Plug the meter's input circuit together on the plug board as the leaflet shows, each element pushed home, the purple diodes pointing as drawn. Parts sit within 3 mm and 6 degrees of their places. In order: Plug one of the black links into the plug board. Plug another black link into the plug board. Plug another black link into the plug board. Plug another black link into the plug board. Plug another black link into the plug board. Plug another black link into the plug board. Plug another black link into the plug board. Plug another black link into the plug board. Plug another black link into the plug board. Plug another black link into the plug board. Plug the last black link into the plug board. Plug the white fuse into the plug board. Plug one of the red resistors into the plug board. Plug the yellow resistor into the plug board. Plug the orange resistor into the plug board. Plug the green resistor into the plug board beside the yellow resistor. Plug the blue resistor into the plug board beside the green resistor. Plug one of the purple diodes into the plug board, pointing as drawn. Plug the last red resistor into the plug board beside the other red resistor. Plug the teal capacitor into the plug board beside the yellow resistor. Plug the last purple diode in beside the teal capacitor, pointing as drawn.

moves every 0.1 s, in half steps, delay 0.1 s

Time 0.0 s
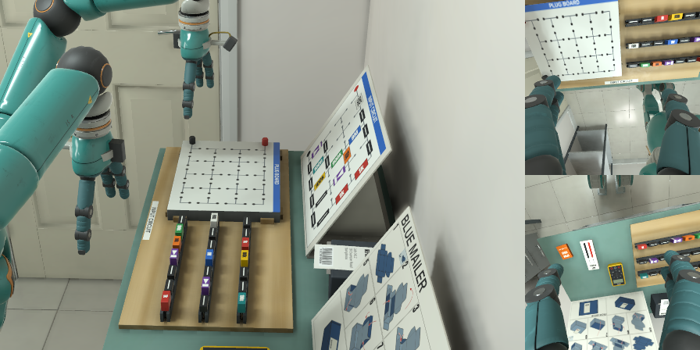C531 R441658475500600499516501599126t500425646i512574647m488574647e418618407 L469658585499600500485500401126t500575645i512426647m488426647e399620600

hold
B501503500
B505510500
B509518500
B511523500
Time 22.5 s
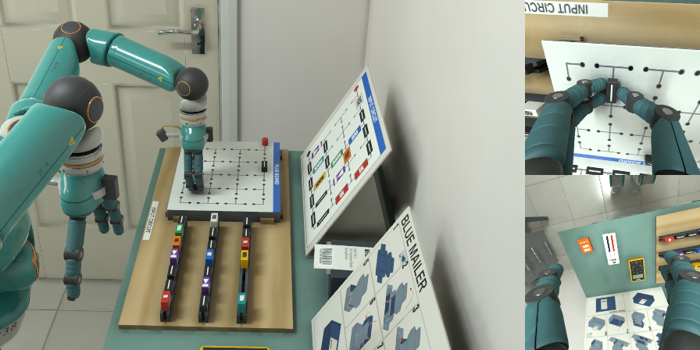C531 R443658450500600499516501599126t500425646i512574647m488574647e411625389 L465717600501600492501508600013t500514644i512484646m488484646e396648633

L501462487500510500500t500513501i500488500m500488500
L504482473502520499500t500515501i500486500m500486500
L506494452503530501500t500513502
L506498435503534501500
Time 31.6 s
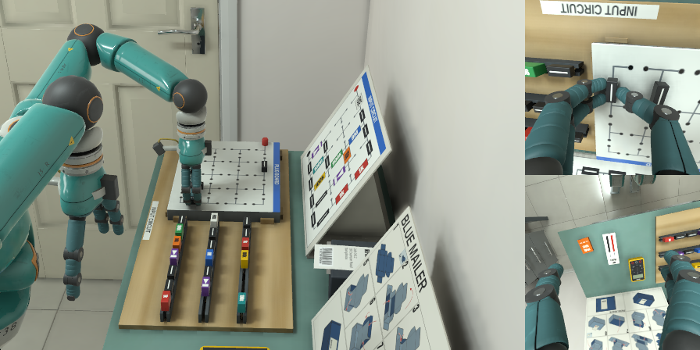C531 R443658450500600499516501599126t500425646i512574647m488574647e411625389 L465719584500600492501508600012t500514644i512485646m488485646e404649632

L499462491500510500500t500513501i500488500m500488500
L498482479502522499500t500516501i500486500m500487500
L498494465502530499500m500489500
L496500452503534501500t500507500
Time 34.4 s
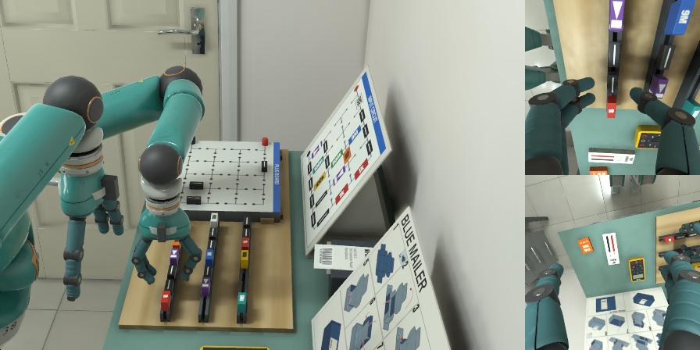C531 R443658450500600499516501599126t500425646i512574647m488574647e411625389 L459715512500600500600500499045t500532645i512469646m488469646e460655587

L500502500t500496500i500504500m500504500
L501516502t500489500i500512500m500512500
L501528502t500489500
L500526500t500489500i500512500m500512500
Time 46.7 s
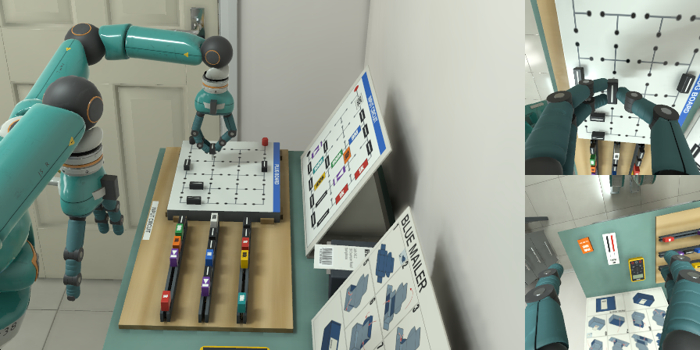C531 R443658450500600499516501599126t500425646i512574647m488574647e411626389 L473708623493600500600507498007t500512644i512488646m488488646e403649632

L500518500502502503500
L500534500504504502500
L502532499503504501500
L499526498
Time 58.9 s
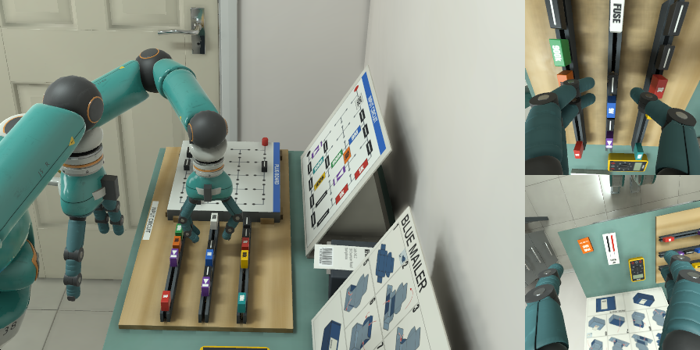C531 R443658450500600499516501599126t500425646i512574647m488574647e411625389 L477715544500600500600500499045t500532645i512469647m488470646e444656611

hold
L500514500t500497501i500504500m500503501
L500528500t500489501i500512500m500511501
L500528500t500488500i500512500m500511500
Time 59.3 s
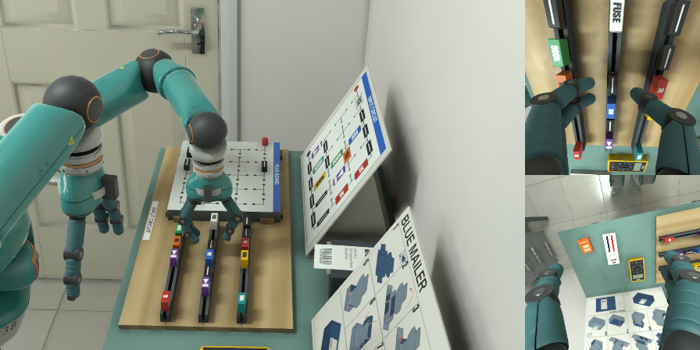C531 R443658450500600499516501599126t500425646i512574647m488574647e411625389 L477718544500600500600500499042t500531646i512471647m488471647e444657612

L500518500t500487500i500513500m500513500
L500508500i500506500m500506500
Lt500490497i500507498m500508498
Lt500497500i500504500m500504500
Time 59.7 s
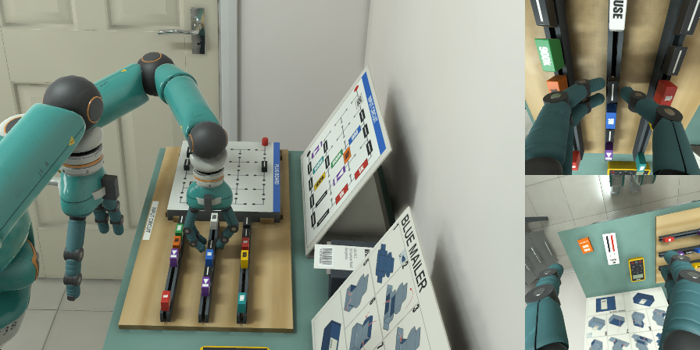C531 R443658450500600499516501599126t500425646i512574647m488574647e411625389 L477721544500600500600500499016t500516646i512484647m488483647e444658612

L500498500t500496500i500505500m500505500
L500488500t500492497i500506498m500506498
L500474500t500479489i500515493m500515493
L500454500t500472483i500521489m500521489e495474496
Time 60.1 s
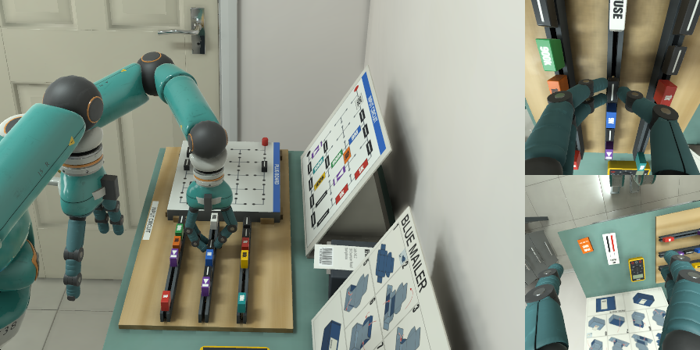C531 R443658450500600499516501599126t500425646i512574647m488574647e411625389 L477719544500600500600500499010t500513645i512487647m488487647e444657612

L499440503t500476486i500519491m500518491e493472497
L495446513501500502500t500476487i500520491m500519491
L487464531501500504500m500520491
L478482554i500521490
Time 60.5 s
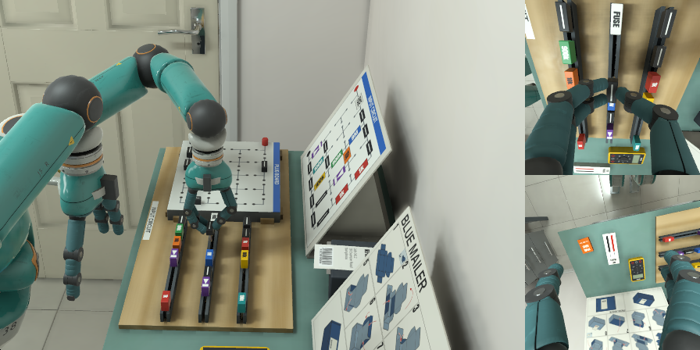C531 R443658450500600499516501599126t500425646i512574647m488574647e411625389 L476708547499600500600501499008t500512644i512487646m488487646e441652613

L471494571499500503500
L464500585501500504500
L461502592
L461500595502500503500
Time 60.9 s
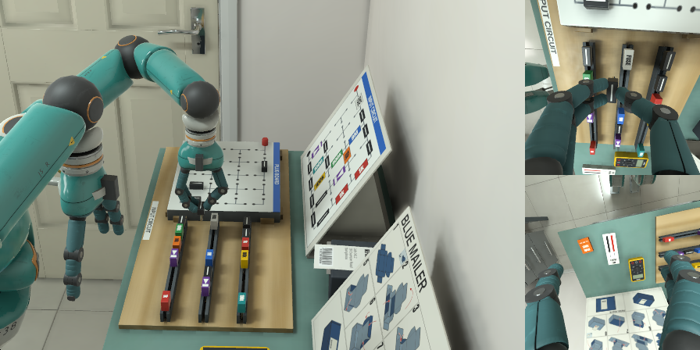C531 R443658450500600499516501599126t500425646i512574647m488574647e411625389 L469707563496600500600504499008t500512644i512487646m488487646e424651625

L462500594
L464502590501500504500
L466504581
L472506565
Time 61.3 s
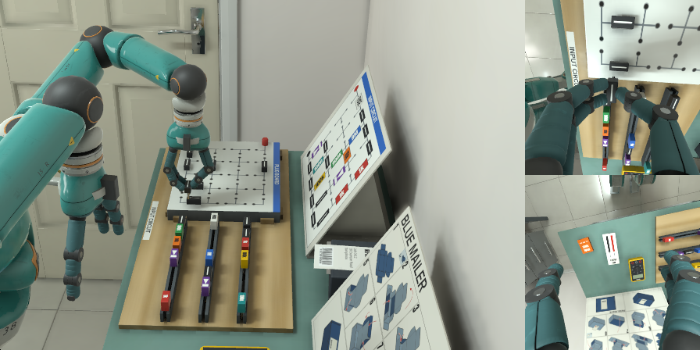C531 R443658450500600499516501599126t500425646i512574647m488574647e411625389 L461707583494600500600506499008t500512644i512487646m488487646e405649631

L481508547501500502500
L491506526
hold
L500500500
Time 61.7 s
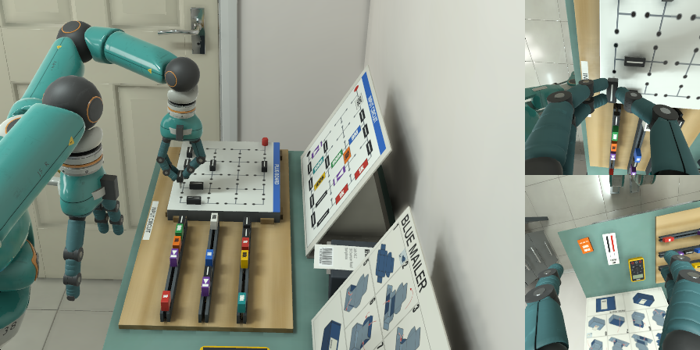C531 R443658450500600499516501599126t500425646i512574647m488574647e411625389 L457708592493600500600507499008t500512644i512487646m488487646e398648632

hold
L500502500
L500516500499500503500
L502530499499498506500
L502530499e508510502
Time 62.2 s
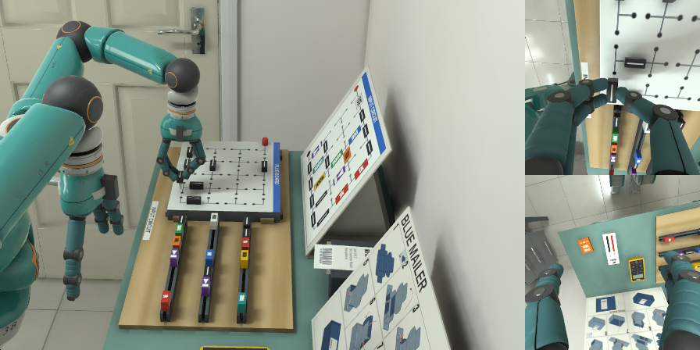C531 R443658450500600499516501599126t500425646i512574647m488574647e411625389 L457710592492600500600508499008t500512644i512487646m488487646e400648632

L501524502
L500524500
L500528500
L500530500
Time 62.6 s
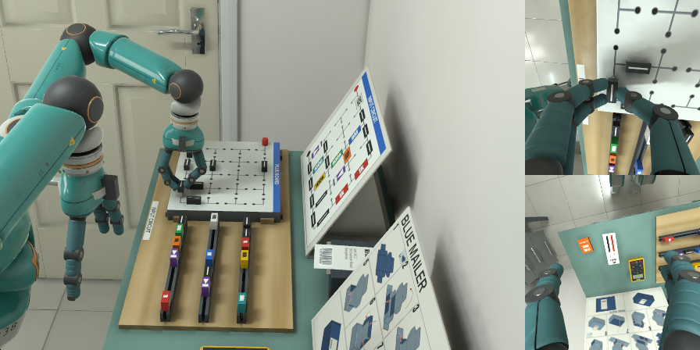C531 R443658450500600499516501599126t500425646i512574647m488574647e411625389 L457716592491600500600509500008t500512644i512487646m488487646e400649632

L500534500
L498532501
L500526500t500475486m500521490
L498512501t500474486i500522490m500522490
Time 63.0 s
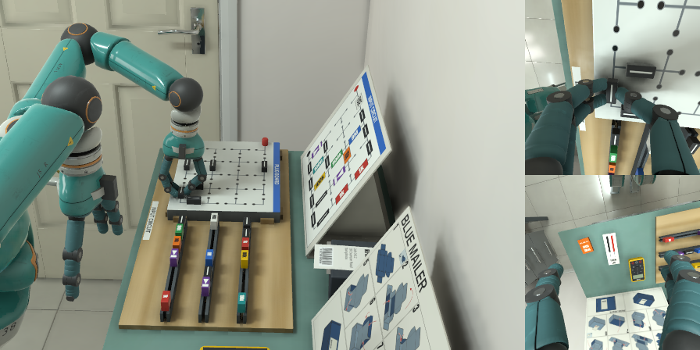C531 R443658450500600499516501599126t500425646i512574647m488574647e411625389 L457719592492600500600508500007t500511644i512487646m488487646e401649632

L498498501t500473484i500523489m500523489
L498498501t500472483i500524488m500524488
hold
Lm500524489
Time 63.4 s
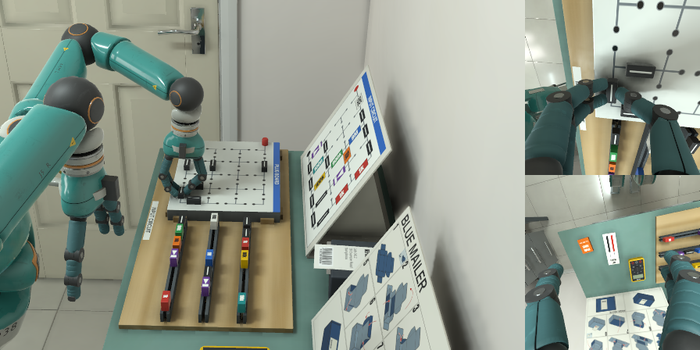C531 R443658450500600499516501599126t500425646i512574647m488574647e411626389 L457719592491600500600509500007t500511644i512487646m488487646e401649632

hold
Lt500478488i500518492m500518492
L500500500t500492497i500506498m500506498
Lt500501500i500499500m500499500
Lt500502500i500498500m500498500
L500494500t500503500i500497500m500497500
L500474500t500503500i500496500m500496500
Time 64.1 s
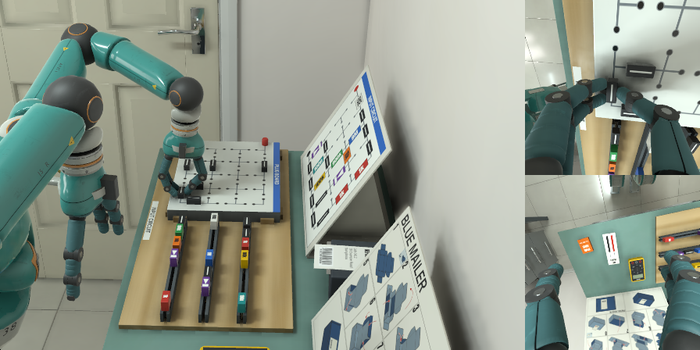C531 R443658450500600499516501599126t500425646i512574647m488574647e411625389 L457719592491600500600509500012t500514644i512485646m488485646e401649632

L499456498t500514500i500488500m500488500
L500464486501500497500t500516501i500486500m500486500
L501482470499500496500
L504494449501500494500
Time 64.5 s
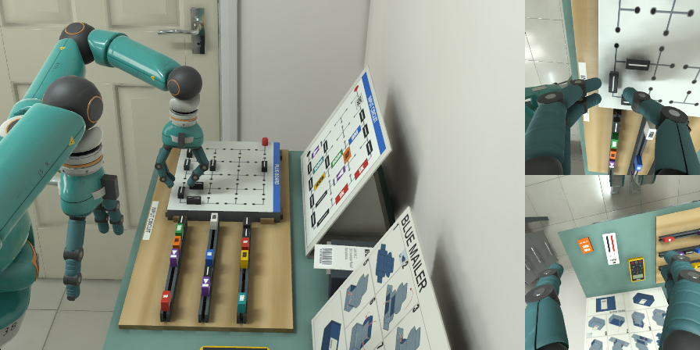C531 R443658450500600499516501599126t500425646i512574647m488574647e411626389 L457712590492600500600508500037t500528645i512473646m488473646e401649632

L507500432501500494500
L509504421500502493500
L508510419498502494500t500501500
L505518436499500496500
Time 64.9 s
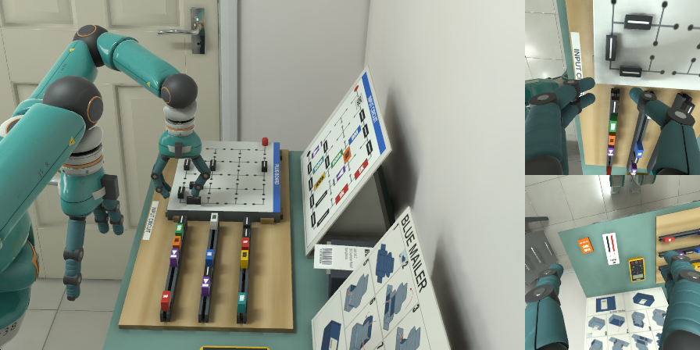C531 R443658450500600499516501599126t500425646i512574647m488574647e411625389 L459712574497600500600503499045t500531645i512469646m488469646e413651630

L503522454499500496500
L501514477
L500504493
hold
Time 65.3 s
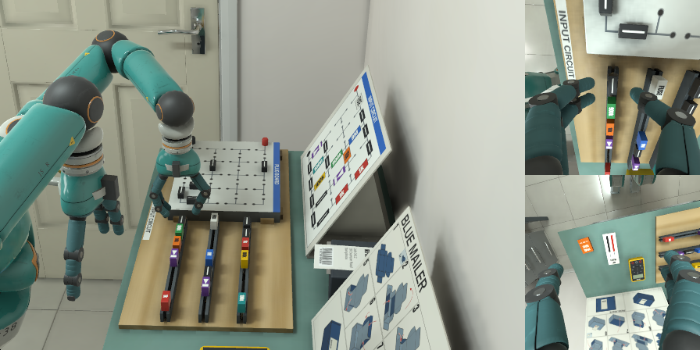C531 R443658450500600499516501599126t500425646i512574647m488574647e411626389 L460715566500600500600500499045t500532645i512469646m488469646e418652628

hold
L500516500t500496500i500504500m500504500
L502530499t500488500i500511500m500512500
L502528499i500511500
L500518500t500488500i500511500m500512500
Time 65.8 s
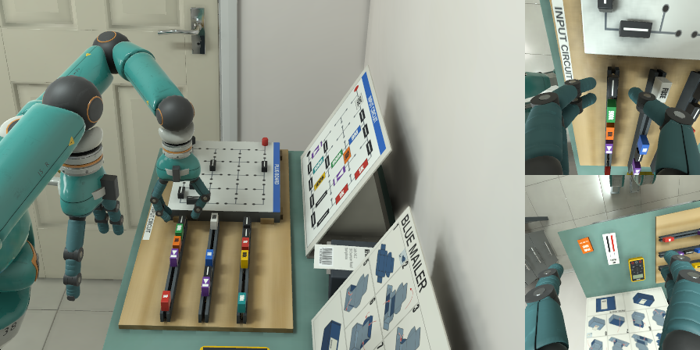C531 R443658450500600499516501599126t500425646i512574647m488574647e411626389 L460719566500600500600500499037t500528645i512473646m488473646e419652628

Lt500489500i500512500m500512500
L500502500t500496499i500503499m500503499
Lt500486494i500511496m500511496
L500498500t500495498i500503499m500504499
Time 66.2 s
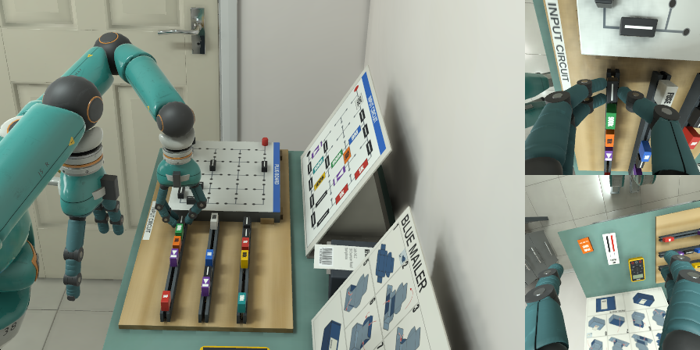C531 R443658450500600499516501599126t500425646i512574647m488574647e411626389 L460721566500600500600500499012t500515645i512485646m488486646e419653628

L500488500t500485494i500512496m500513496
L500472500t500475487i500521491m500522491
L500452500t500469481i500526487m500526487
L499440503t500470482i500525488
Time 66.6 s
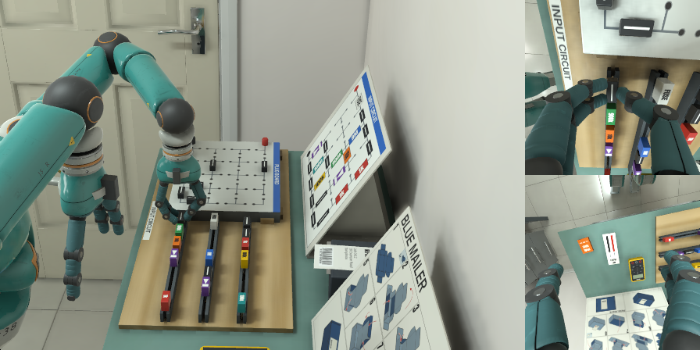C531 R443658450500600499516501599126t500425646i512574647m488574647e411626389 L460718566500600500600500499008t500512644i512487646m488487646e419652628

L500448517499500503500t500472483i500523489m500524488
L499466534501500504500t500473484m500523488
L496482558501500504500i500522490m500523489
L495494581501500504500t500474485
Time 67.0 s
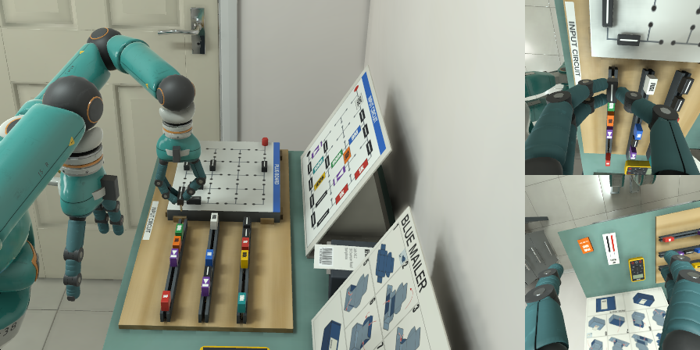C531 R443658450500600499516501599126t500425646i512574647m488574647e411626389 L460707571498600500600502499007t500512644i512487646m488487646e411650630

L493500597501500504500e429494517
L494502601501500504500m500522489e432500515
L496502600
L497504594502500503500
